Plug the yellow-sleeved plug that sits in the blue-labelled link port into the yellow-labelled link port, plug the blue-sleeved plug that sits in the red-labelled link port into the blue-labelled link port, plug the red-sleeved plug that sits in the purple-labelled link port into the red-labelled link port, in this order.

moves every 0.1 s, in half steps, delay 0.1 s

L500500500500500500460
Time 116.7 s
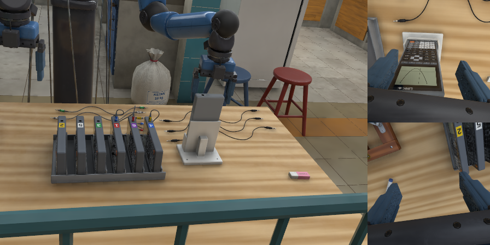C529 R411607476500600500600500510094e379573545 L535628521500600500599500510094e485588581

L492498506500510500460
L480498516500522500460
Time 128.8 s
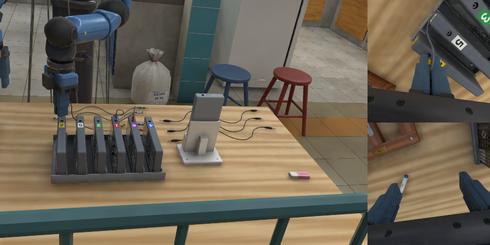C529 R392612470500600500600500510094e371575544 L431642497500600500569500428007e452588574

hold
hold
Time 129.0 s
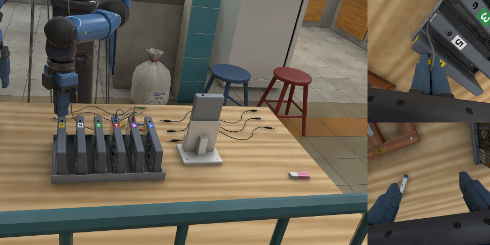C529 R392612470500600500600500510094e371575544 L431642497500600500569500428007e452588574

hold
hold
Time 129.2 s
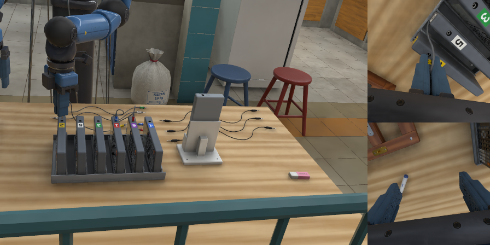C529 R392612470500600500600500510094e371575544 L431642497500600500569500428007e452588574

hold
hold
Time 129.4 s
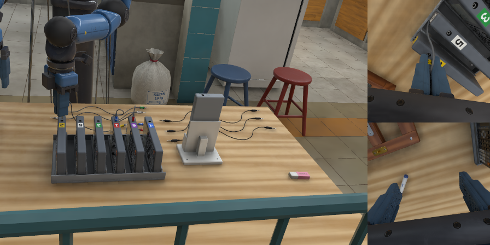C529 R392612470500600500600500510094e371575544 L431642497500600500569500428007e452588574

hold
hold
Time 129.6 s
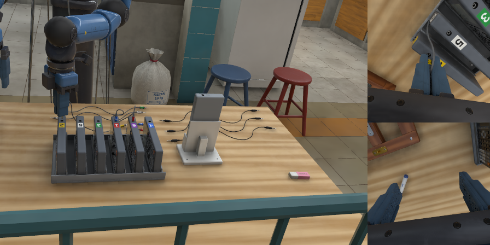C529 R392612470500600500600500510094e371575544 L431642497500600500569500428007e452588574

hold
hold
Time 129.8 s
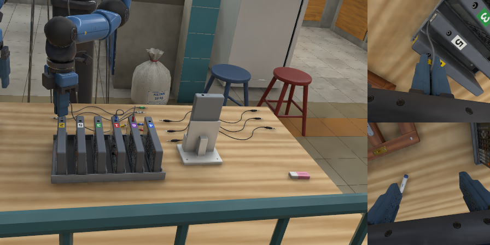C529 R392612470500600500600500510094e371575544 L431642497500600500569500428007e452588574

hold
hold
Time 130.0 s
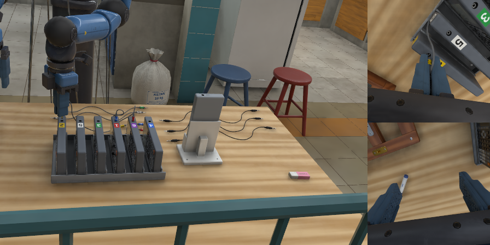C529 R392612470500600500600500510094e371575544 L431642497500600500569500428007e452588574

hold
hold
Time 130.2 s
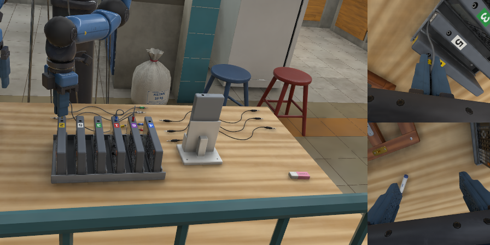C529 R392612470500600500600500510094e371575544 L431642497500600500569500428007e452588574

hold
hold
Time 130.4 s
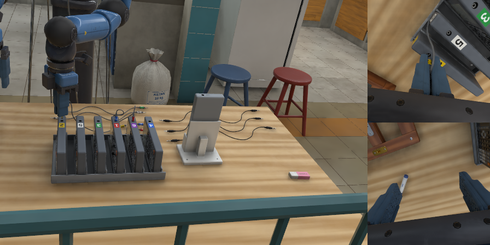C529 R392612470500600500600500510094e371575544 L431642497500600500569500428007e452588574

L498504501
L498508501
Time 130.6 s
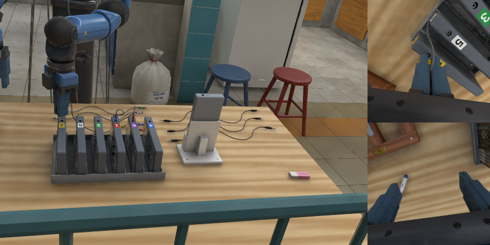C529 R392612470500600500600500510094e371575544 L431642497500600500569500428007e452588574

L500510503
L501510502
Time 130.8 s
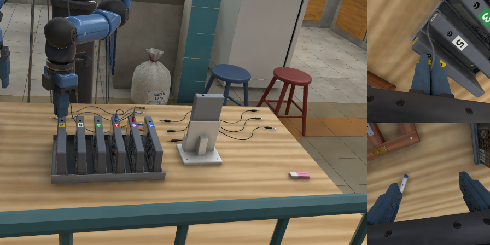C529 R392612470500600500600500510094e371575544 L431643497500600500569500428007e452588574

L500510500
L500510500
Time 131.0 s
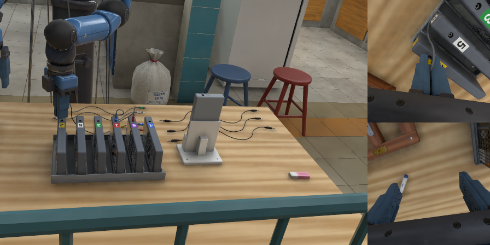C529 R392612470500600500600500510094e371575544 L431644498500600500569500428007e452588575

L500512500
L501514502
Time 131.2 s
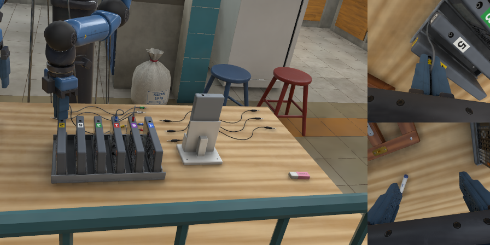C529 R392612471500600500600500510094e371575544 L431645497500600500569500428007e452588575

L501514502
L501516502
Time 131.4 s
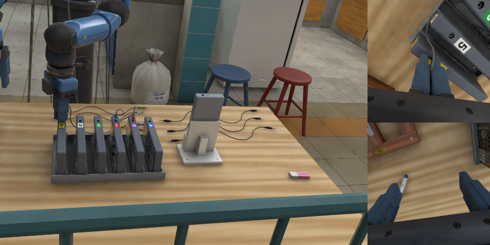C529 R392612471500600500600500510094e371575544 L431646497500600500569500428007e452588574

L501520502
L501522502
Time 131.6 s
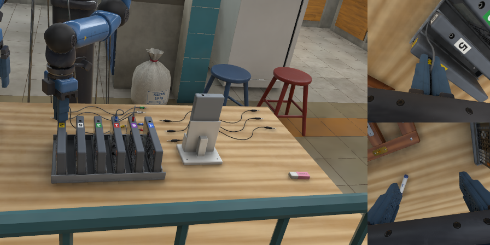C529 R392612471500600500600500510094e371575544 L431646497500600500569500428007e452588574

L500500497500500500500
L500500500
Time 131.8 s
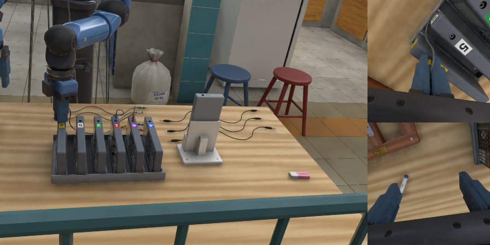C529 R392612471500600500600500510094e371575544 L431647497500600500569500428007e452588574

hold
hold
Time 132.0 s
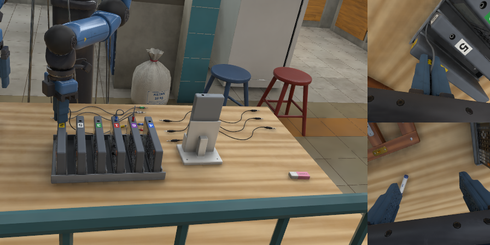C529 R392612471500600500600500510094e371575544 L431647497500600500569500428007e452588575

hold
hold
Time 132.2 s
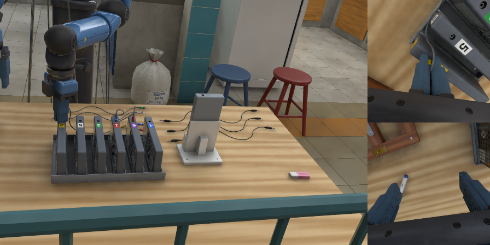C529 R392612470500600500600500510094e371575544 L431647497500600500569500428007e452588575

hold
L501498502
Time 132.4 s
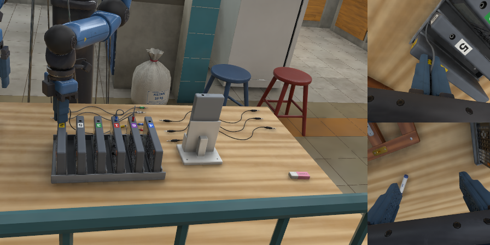C529 R392612471500600500600500510094e371575544 L431647497500600500569500428007e452588575

L501496502
hold
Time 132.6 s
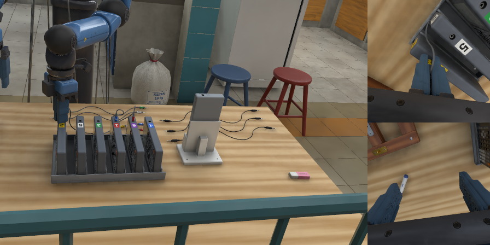C529 R392612470500600500600500510094e371575544 L431647497500600499569500428007e452588575

hold
L500494500502500499528
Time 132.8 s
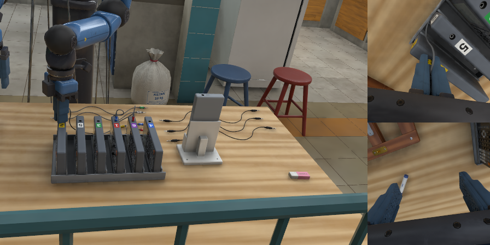C529 R392613470500600500600500510094e371575544 L431647497500600500569500428007e452588575

hold
L501496502500500500500
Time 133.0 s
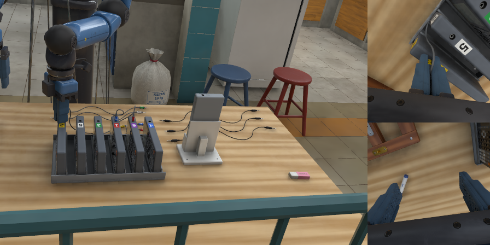C529 R392612470500600500600500510094e371575544 L431647497500600500569500428007e452588575

hold
L500496503
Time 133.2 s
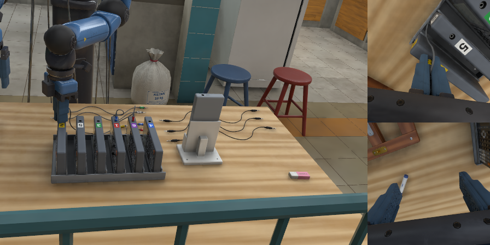C529 R392612470500600500600500510094e371575544 L431647497500600500569500428009e452588575

hold
L500496500
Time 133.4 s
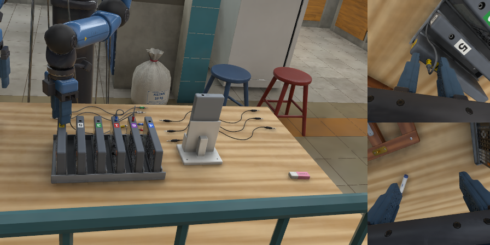C529 R392612470500600500600500510094e371575544 L431646497500600500569500428035e452588575

L500480500
L502460499
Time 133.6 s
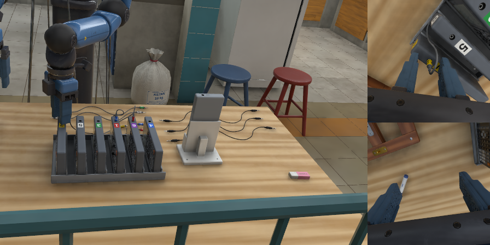C529 R392612471500600500600500510094e371575544 L431646498500600500569500428035e452588575

L510438503
L522428506
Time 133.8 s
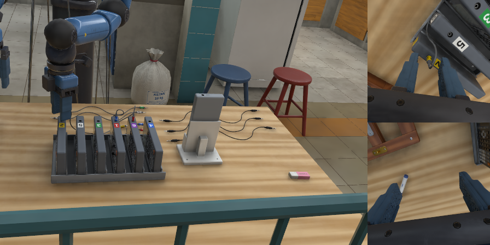C529 R392612470500600500600500510094e371575544 L431642497500600500569500428035e452588575

L548450513
L578480518
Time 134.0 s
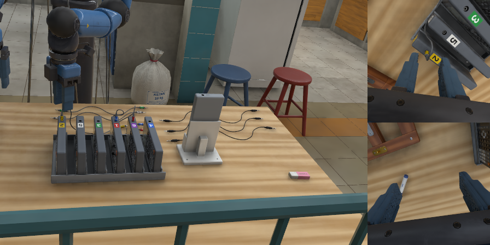C529 R392612470500600500600500510094e371575544 L433634498500600500569500428035e453588575

L590496521
L590500521
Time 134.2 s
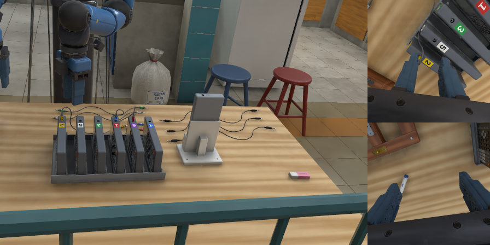C529 R392612471500600500600500510094e371575544 L441631500500600500569500428035e456589577

L580504521
L569506517
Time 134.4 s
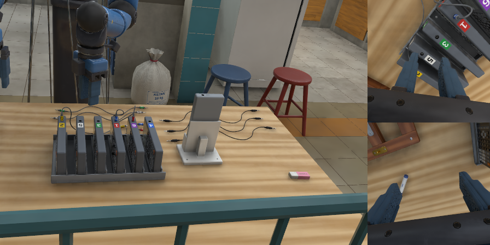C529 R392612470500600500600500510094e371575544 L451631502499600500569500428035e459590580

L557508514
L544510511
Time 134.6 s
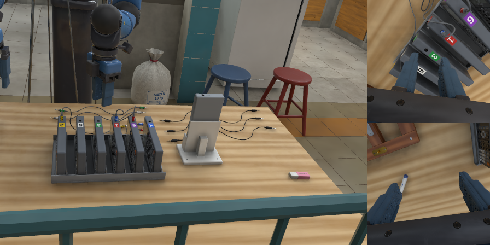C529 R392612470500600500600500510094e371575544 L459632504499600500569500428035e461591582

L532510508
L522508506
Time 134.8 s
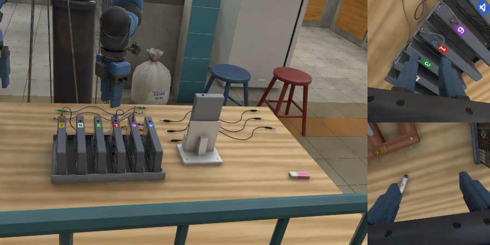C529 R392612471500600500600500510094e371575544 L464633506500600500569500428035e463591584

L512504503
hold
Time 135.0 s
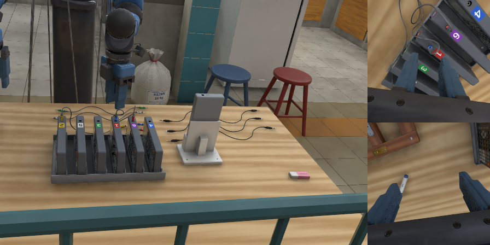C529 R392612470500600500600500510094e371575544 L467634506500600500569500428035e463592584

hold
hold
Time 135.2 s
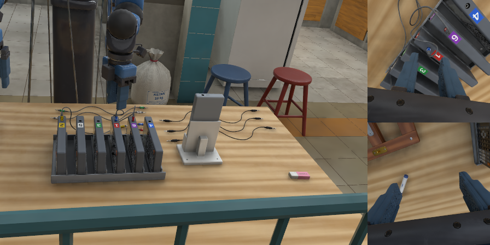C529 R392612470500600500600500510094e371575544 L468634506500600500569500428035e463592585

L497520500
L500538500
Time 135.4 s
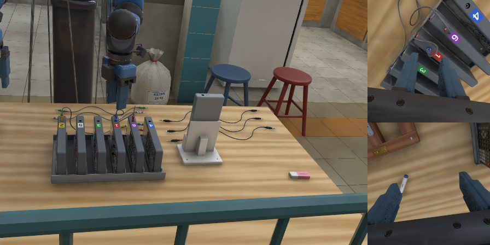C529 R392612470500600500600500510094e371575544 L467634506500600500569500428035e463592585

L500544500
L500542500
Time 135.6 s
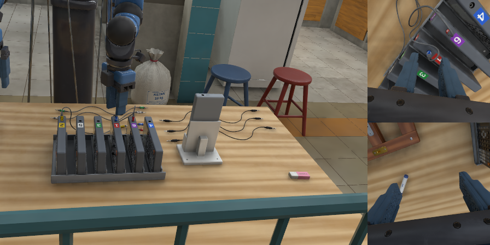C529 R392612470500600500600500510094e371575544 L467640506500600500569500428035e463592585

L500534500
L501522502
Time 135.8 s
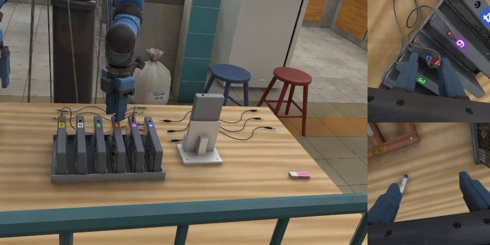C529 R392612470500600500600500510094e371575544 L467644506500600500569500428035e463592586

L500510503
hold
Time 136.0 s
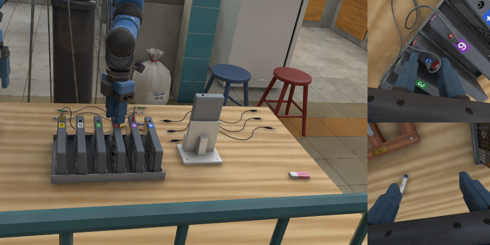C529 R392612470500600500600500510094e371575544 L468646506500600500569500428035e463592586

hold
L500500500500500500466
hold
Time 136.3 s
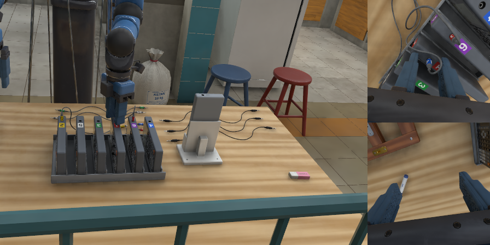C529 R392612471500600500600500510094e371575544 L467646506500600500569500428035e463592586

hold
L500498500
hold
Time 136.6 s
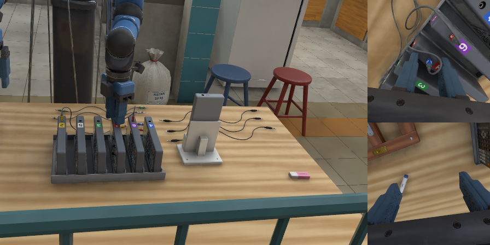C529 R392612470500600500600500510094e371575544 L467646506500600500569500428035e463592586

hold
hold
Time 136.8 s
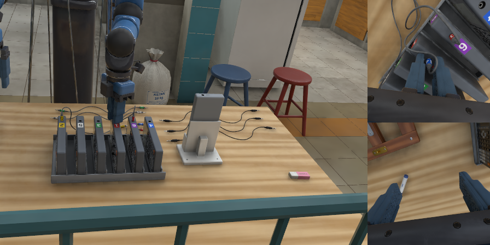C529 R392612470500600500600500510094e371575544 L467646506500600500569500428010e463592586

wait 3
L500496500
L500492500
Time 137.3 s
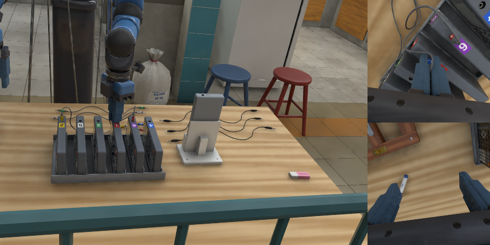C529 R392612470500600500600500510094e371575544 L467646506500600500569500428007e463592586

L500488500
L500482500500498500500
